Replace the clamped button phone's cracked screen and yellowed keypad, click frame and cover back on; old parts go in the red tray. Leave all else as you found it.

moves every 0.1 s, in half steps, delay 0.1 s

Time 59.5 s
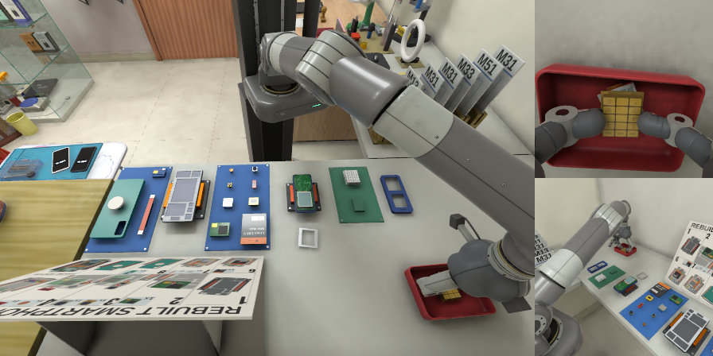C554 R589644279503600501599497514028t500471658i530616664m500523660r470616664e523561353

hold
R500498500m500498499
Rt500501500m500499500
R500498500t500499500m500501500
Rt500497500m500502500
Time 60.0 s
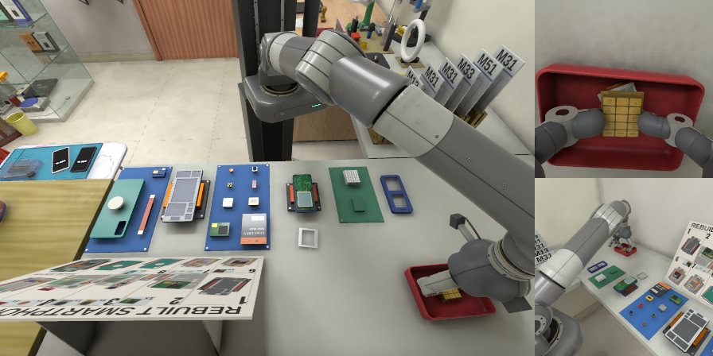C554 R589644279503600501599497514028t500471658i530616664m500523660r470616664e523560353

Rt500496500m500504500
Rt500498500i500503497m500506500r500503497
Ri500506496r500506496
Ri500507495r500507495
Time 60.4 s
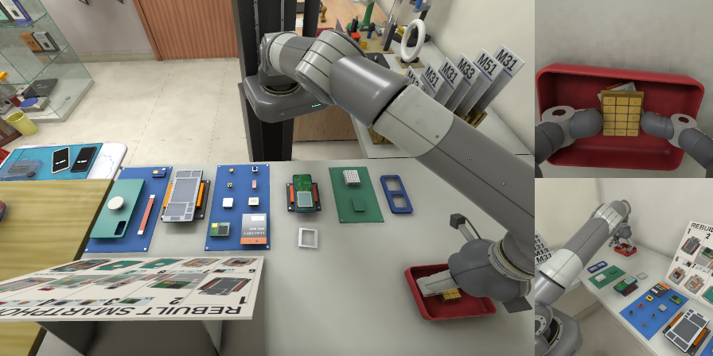C554 R589643279503600501599497514035t500468658i530617663m500527660r470617663e523560353

R500498500i500505496r500505496
R500486500i500502498r500502498
R499470504
R492448514i500504496r500504496e483470510
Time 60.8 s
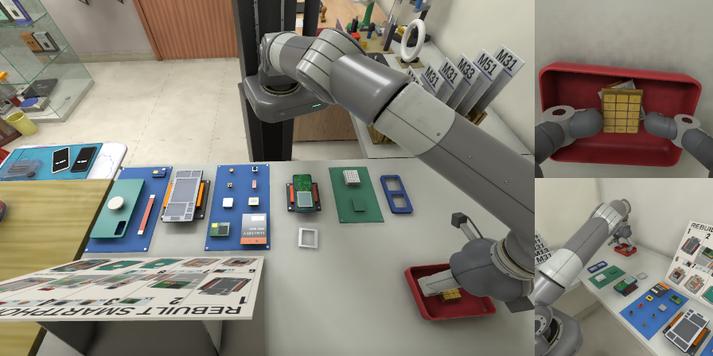C554 R589641279503600501599497514037t500468658i530621660m500529660r470621660e523560353

R486436529e470454516
R475450552500502500500e447436524
R465472576500504500500t500501500e429426532
R458488589500504500500e425428537
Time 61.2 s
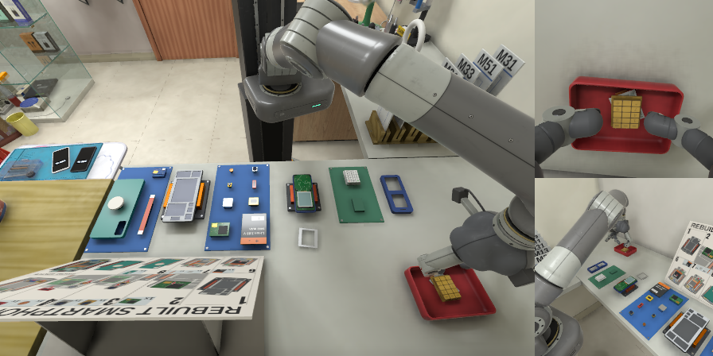C554 R585630288503600500599497513037t500468658i530621660m500529660r470621660e516549357

R454496594502504501500e430436541
R456500594502506501500
R455500596502506501500
R455500596502506501500
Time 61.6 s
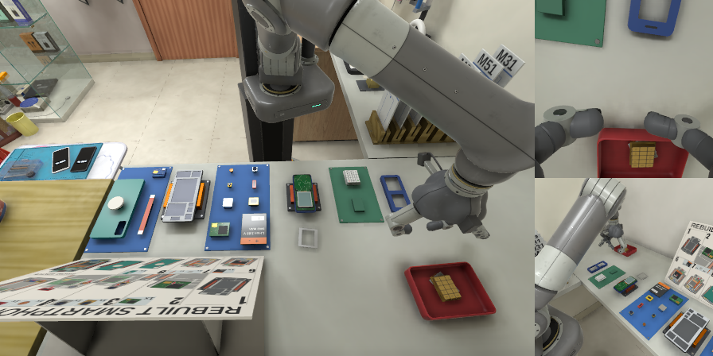C554 R575630309503600499600497509037t500469658i530621660m500529660r470621660e500534366

R455500596502506501500e452452556
R456498594503506499500
R456498594504506500500
R456500594504506501500
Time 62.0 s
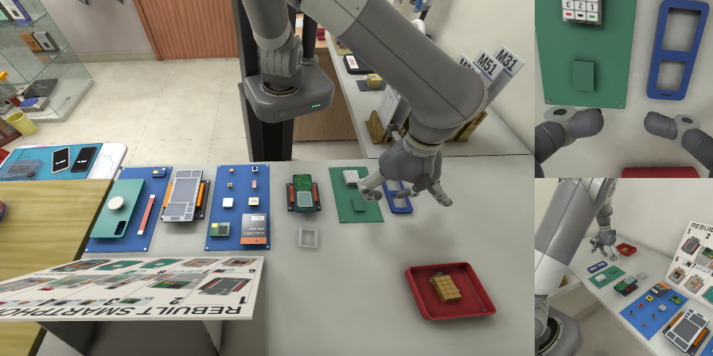C554 R565629331503600499600497504037t500469658i530621660m500529660r470621660e489522380

R456502594502504501500
R459512585e477468562
R466526573502502501500e482482540
R480532544
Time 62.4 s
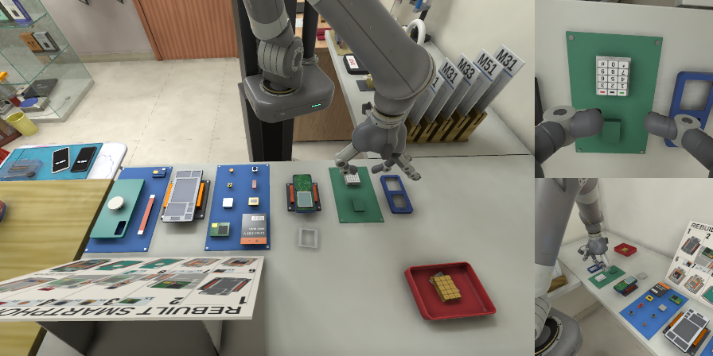C554 R556632351503600499600497502037t500469658i530621660m500529660r470621660e484512397

R493530517
R499520502
hold
hold
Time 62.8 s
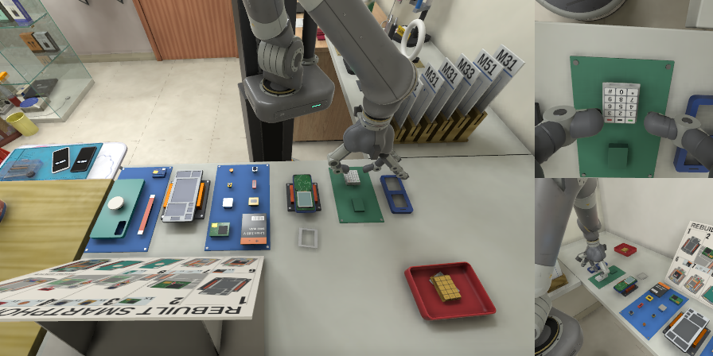C554 R554637354502600500600498501037t500469658i530621660m500529660r470621660e483512397

hold
hold
R501508498
R499516497
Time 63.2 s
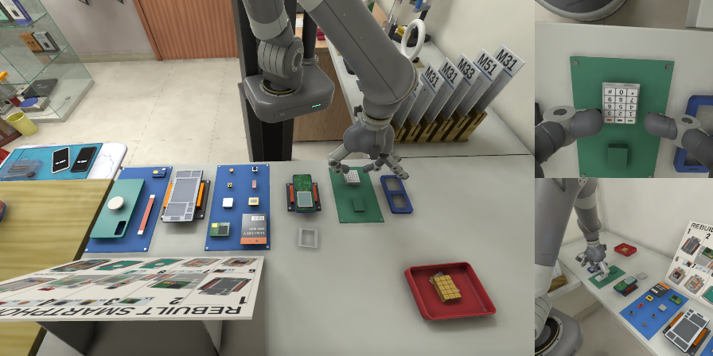C554 R554637354502600500600498501037t500469658i530621660m500529660r470621660e483512397

R499520497503500499500
R498520499
R498518499
R500512500
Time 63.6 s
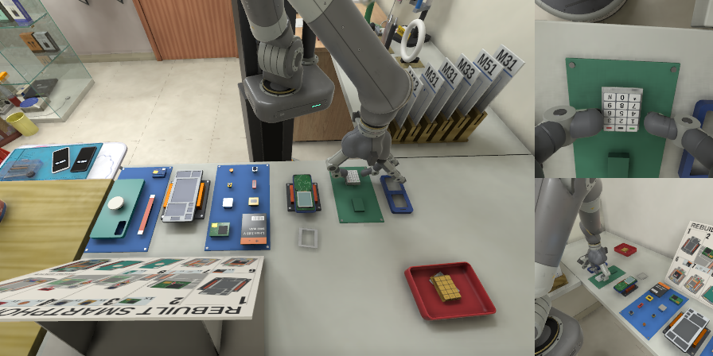C554 R554642354503600501600497501037t500469658i530621660m500529660r470621660e483514394

R502506501
hold
hold
Rt500504500i500503497m500495500r500503497
Rt500505500
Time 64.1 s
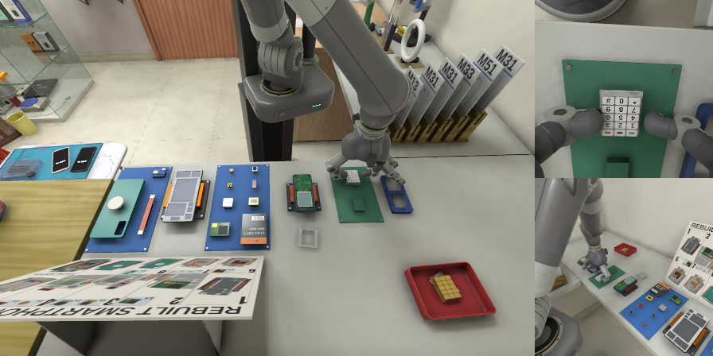C554 R554643354503600501600497501037t500469658i530621660m500529660r470621660e483514393

Rm500495500
Rt500503500m500494500
Rt500498500m500499500
Rt500499499i500503497m500498498r500503497
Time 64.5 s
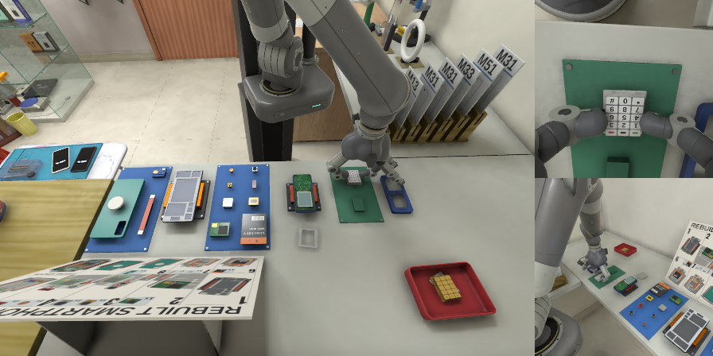C554 R554643354503600501600497501028t500473658i530620661m500525661r470620661e483514393

Ri500501499m500498498r500501499
Rt500502499m500497499
R500496500i500501499r500501499
R500494500i500501499r500501499
